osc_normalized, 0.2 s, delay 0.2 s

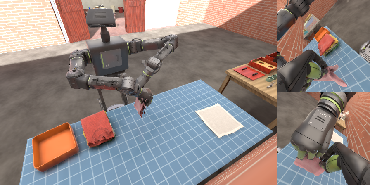R 521 60 1032, -10 0 -99, 3 100 -1, 2, tips 16 35 124, 21 52 126, 4 52 125, -13 47 122, -28 49 110. L 442 64 1032, 10 1 -100, 2 100 1, 1, tips 13 -37 125, 20 -52 126, 5 -53 126, -13 -48 122, -28 -49 109. Base. Camera 992 -211 1607, -66 33 -68, 45 89 0

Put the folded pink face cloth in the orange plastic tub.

[-0.002, 0.001, 0.001, 0.000, 0.000, 0.000, 1.00, 0.000, 0.000, 0.000, 0.000, 0.000, 0.000, 0.000, 0.000, 0.000, 0.000, 0.000, 0.000, 0.000, 0.000, 0.000, -0.002, 0.001, 0.001, 0.000, 0.000, 0.000, 1.00, 0.000, 0.000, 0.000, 0.000, 0.000, 0.000, 0.000, 0.000, 0.000, 0.000, 0.000, 0.000, 0.000, 0.000, 0.000, -0.020, -0.311, 0.005]
